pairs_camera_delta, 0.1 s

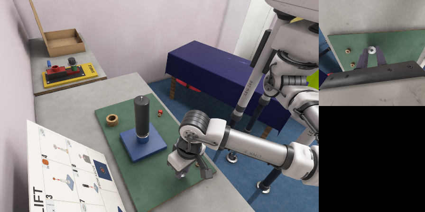R 74 216 603, -5 74 67, -78 39 -50, 23. Base. Camera 606, 4 -74 -67

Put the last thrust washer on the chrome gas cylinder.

position x=+1 y=-39 z=-33 rotation rx=+0.2 ry=+1.4 rz=+1.1 grip=-23 | base forward=+0 left=+0 turn_left=+0.0
